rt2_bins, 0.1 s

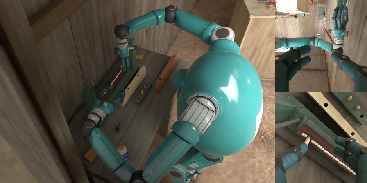R 521 -114 165, 0 -1 -100, -70 72 -1, 50, tips 0 -34 146, 12 33 147, -12 32 147. L 413 163 288, 0 -100 -2, 100 0 1, 38, tips 0 28 146, 12 -28 147, -12 -27 147. Base. Camera -11 824 1162, 28 -60 -75, -91 -42 0

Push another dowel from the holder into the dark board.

0 128 128 127 128 128 128 153 128 128 128 128 128 128 128 128 128 128 128 128 128 128 128 177 128 128 128 128 128 128 128 128 128 128 128 128
